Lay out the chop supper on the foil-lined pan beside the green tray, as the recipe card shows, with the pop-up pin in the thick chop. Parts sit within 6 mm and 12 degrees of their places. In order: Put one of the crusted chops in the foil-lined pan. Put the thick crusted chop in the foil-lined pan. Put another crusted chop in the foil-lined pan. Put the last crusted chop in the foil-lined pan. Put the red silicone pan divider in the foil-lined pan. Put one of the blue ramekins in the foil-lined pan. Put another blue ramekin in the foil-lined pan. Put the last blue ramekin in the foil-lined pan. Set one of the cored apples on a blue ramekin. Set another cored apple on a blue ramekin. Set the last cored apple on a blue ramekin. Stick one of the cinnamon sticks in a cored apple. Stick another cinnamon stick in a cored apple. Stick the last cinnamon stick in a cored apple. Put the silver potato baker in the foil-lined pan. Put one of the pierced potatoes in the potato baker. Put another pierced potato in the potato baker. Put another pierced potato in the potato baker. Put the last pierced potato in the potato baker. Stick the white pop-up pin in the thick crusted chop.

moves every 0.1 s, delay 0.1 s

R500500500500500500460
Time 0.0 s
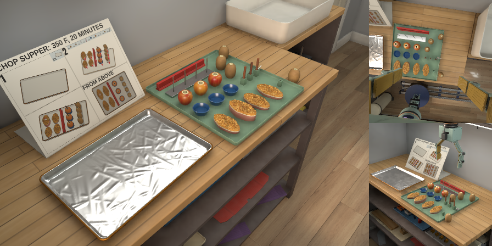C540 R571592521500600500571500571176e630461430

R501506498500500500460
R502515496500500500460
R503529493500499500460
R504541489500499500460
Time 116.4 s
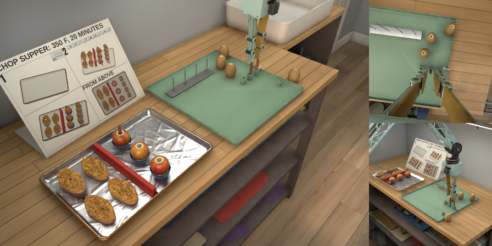C540 R564652527500600500571500571024e611486457

R499507501
R498513502
R498519502
R500518500
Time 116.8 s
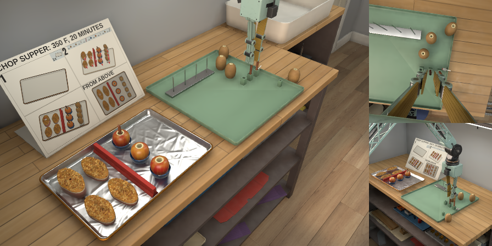C540 R563656528500600500571500571024e610487458

R501514499
R500510500
hold
hold
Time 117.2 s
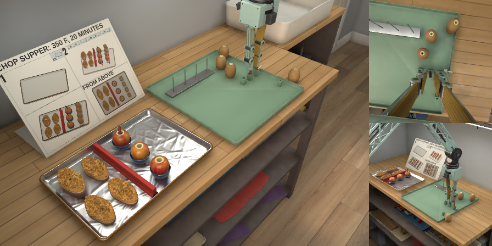C540 R563661528500600500571500571024e608491461

hold
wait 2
R500500500500500500476
hold
hold
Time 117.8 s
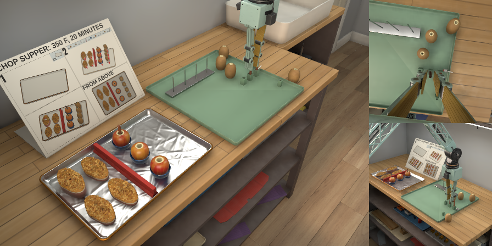C540 R563661528500600500571500571024e608491461

hold
hold
hold
R500495500
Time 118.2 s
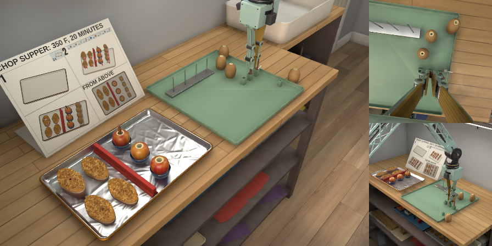C540 R563661528500600500571500571007e608491461

R500485500
R498472497
R494461493
R485463483499499499500
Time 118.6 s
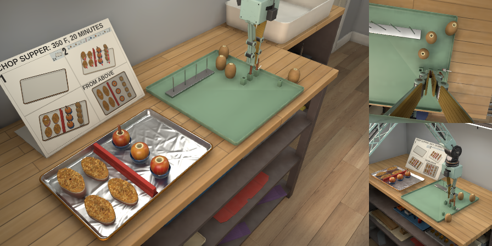C540 R563656528500600501571500571007e610487458

R473474470499499499500
R463487461
R459493456
R459495456499499500500
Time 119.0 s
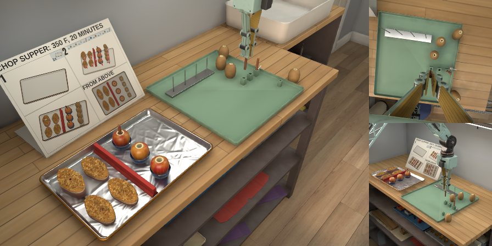C540 R553644517500600501570499571007e607480447

R460495456
R460495456
R460496456
R459498456498499501500
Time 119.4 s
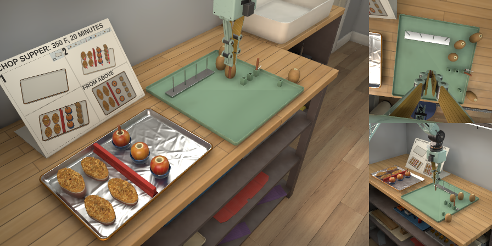C540 R536642499501600501570498572007e598478436

R459498456
R460497456499499501500
R460497456
R460498456
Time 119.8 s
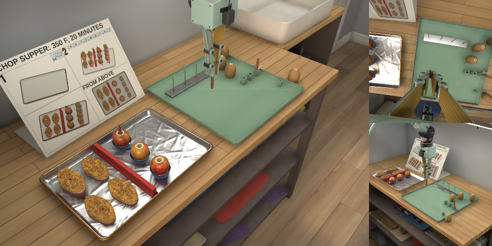C540 R519641481501600501569498572007e589479426

R460499456498499501500
R460498456
R460497456
R459498456499499502500
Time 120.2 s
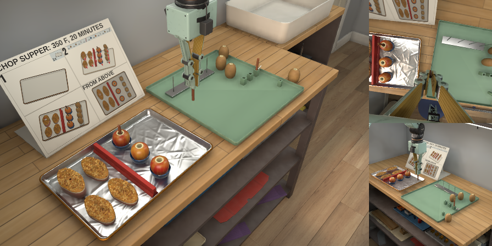C540 R503640463502600501568498573007e580480416

R460499457
R460500457
R460499456499499501500
R460500457
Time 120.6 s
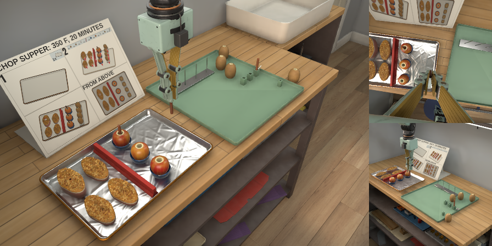C540 R486639445501600501568499574007e572483406

R462501458
R465504463
R471505469
R480508479
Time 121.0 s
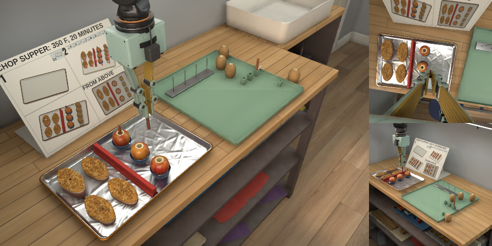C540 R470639428502600501567498574007e562489397

R491511490
R498509498
R501506501
hold
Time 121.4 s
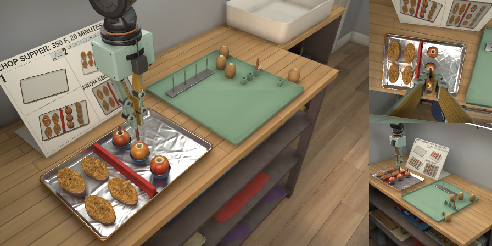C540 R465643422501600501567499574007e558492395

hold
hold
R500507500500499500500
R501513501
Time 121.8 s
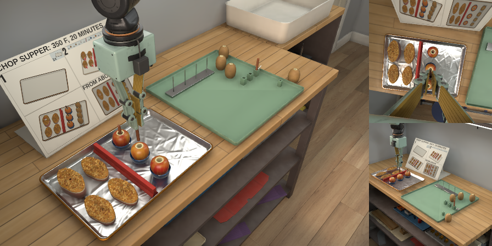C540 R465643422500600500567500574007e559492395

R500517501
R500515500
R500516500
R500519500
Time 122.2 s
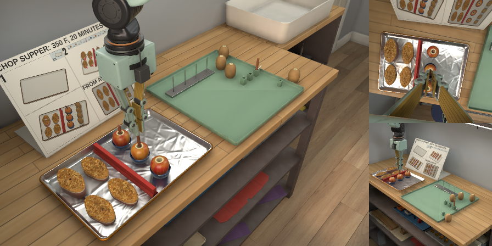C540 R465650422500600500567500575007e556495396

R500522500
R500522500
R500517500
R500511500
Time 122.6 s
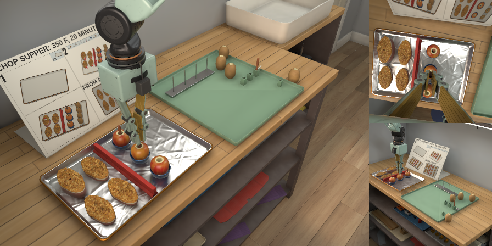C540 R465659422501600500567500575007e553499397

hold
R500502500
hold
hold
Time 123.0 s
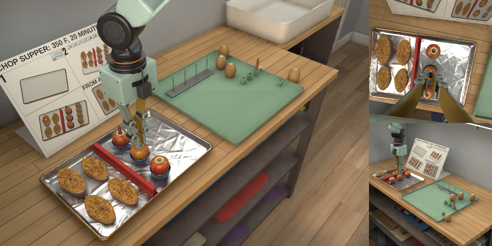C540 R465661422500600500567500575007e552500397

R500500500500500500516
hold
hold
hold
hold
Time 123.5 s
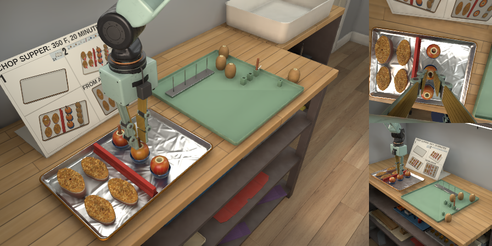C540 R465661422500600500567500575024e552500397

hold
R500499500
R500491500
R502480501
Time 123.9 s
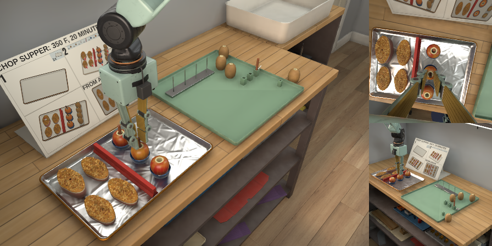C540 R465660422500600500567500575024e552500397

R509470508
R517467518
R527475530
R535485538500501499500
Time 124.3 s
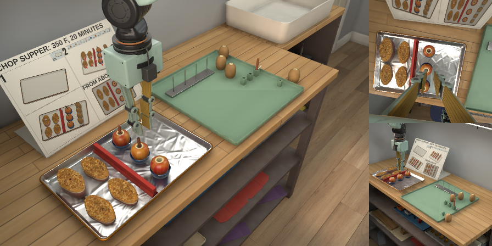C540 R470648427499600500566500575024e558493398

R538493542
R539496543500501499500
R540499543
R540500543
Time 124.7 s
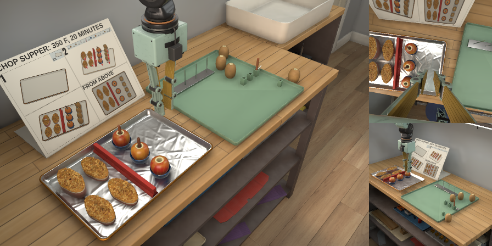C540 R485646444499600500567501574024e568486406

R539500543
R539501543
R539500542501501498500
R539500542
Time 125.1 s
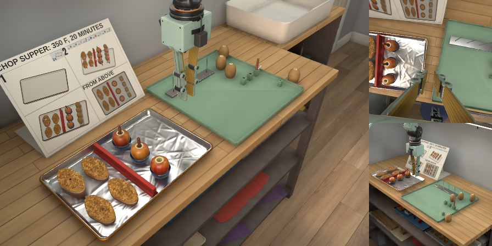C540 R502646462499600499567501574024e577483416

R539500543501501499500
R539501543
R540500542
R539500542
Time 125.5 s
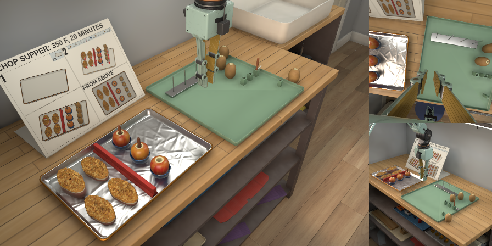C540 R518646479499600499568501573024e587481426

R539501542501501499500
R539500542
R539500542
R539500543
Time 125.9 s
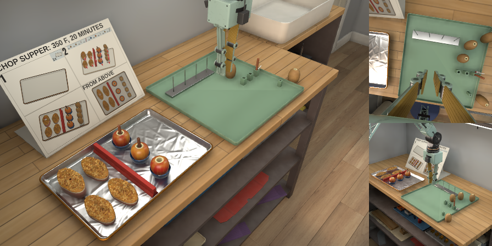C540 R535646496499600499569502573024e596480436

R539501543501501498500
R539501543
R539501542
R539502542
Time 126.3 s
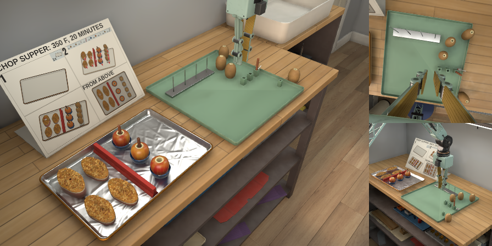C540 R551646514499600499569501572024e605481446

R537504541502501499500
R535505538
R529506532
R522509524
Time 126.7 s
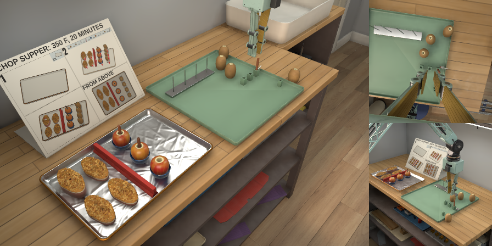C540 R566647530499600499570501571024e613484456

R512512514501500499500
R505512505
R500508500
hold
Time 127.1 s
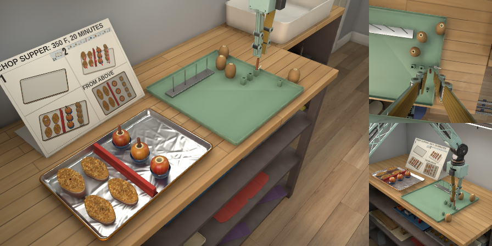C540 R571652535500600499570501571024e616487461

hold
hold
R500506500
R500513500
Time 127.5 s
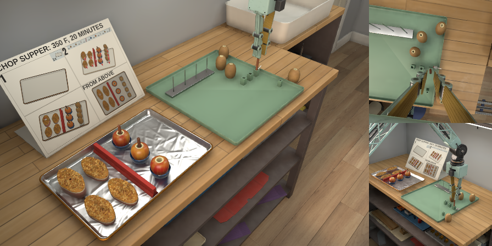C540 R571652535500600500570500571024e615487461

R500518500
R500518500
R500515500
R500510500
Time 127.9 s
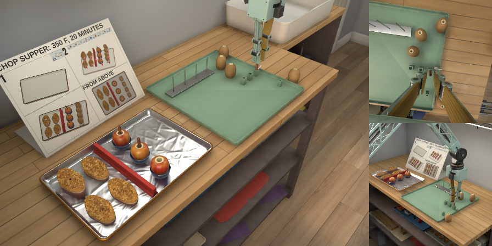C540 R571659535500600500570500571024e613490464

R500504499
hold
hold
hold
R500500501500500500476
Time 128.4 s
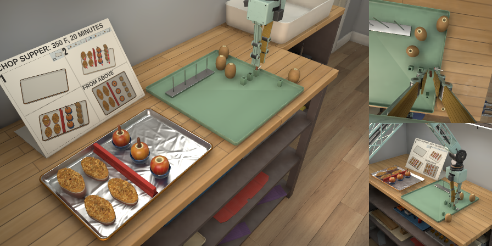C540 R571661535500600500570500571024e613492464

hold
hold
hold
hold
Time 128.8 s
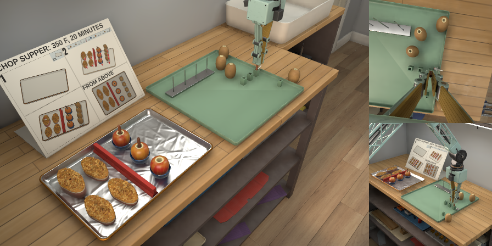C540 R571661535500600500570500571008e613492465

hold
R500495499
R500485500
R498472497
R495461493
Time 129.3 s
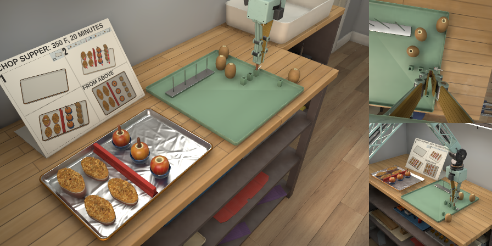C540 R571659535500600500570500571007e613490463

R487463481
R477474467
R469487456
R466492452
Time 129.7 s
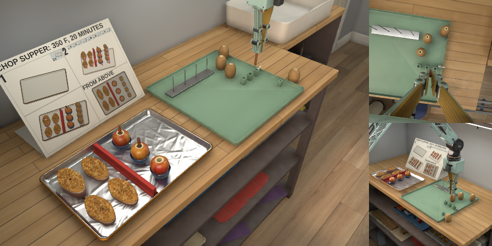C540 R566645528499600501570500571007e614481454

R466494451499499500500
R466495451
R466496451
R466496452
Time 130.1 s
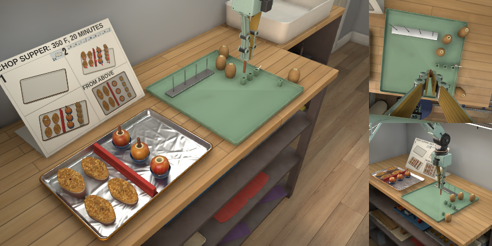C540 R551642508501600502570498572007e607476441

R466497452498499501500
R466498452
R466498451
R466498451
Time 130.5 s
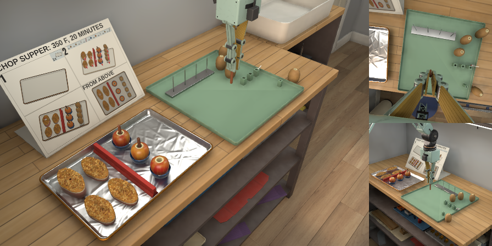C540 R537641488500600502569498572007e599474430

R466497451498499500500
R466498452
R465498452
R465498452499499501500
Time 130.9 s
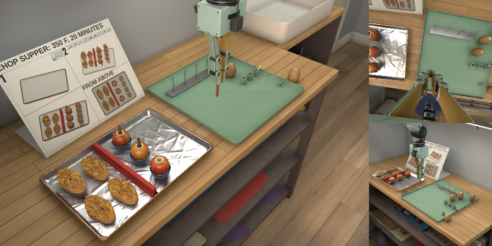C540 R523640468501600501568498573007e592473418

R466497451
R466497451
R466498451
R466499452498499501500
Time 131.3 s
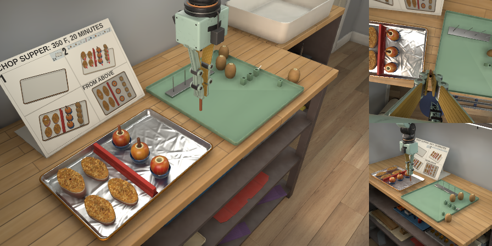C540 R509639448501600502568498573007e585473407

R466499452
R466500451
R466501452
R467502454
